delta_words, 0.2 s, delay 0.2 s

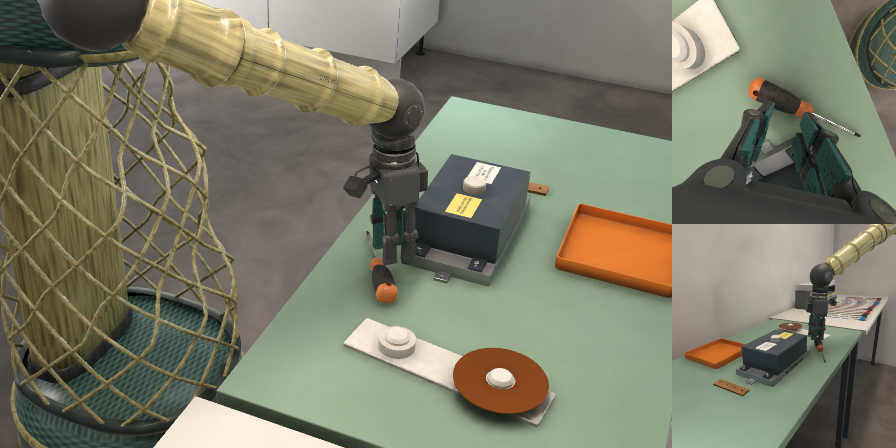R 114 810 1200, 6 100 -3, -28 5 96, 37. Camera 1701, 2 54 84, 100 -3 0

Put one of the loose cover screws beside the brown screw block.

R right 14 up 2 away 10 tipaway 2 cw 45 tipright 2 close 7
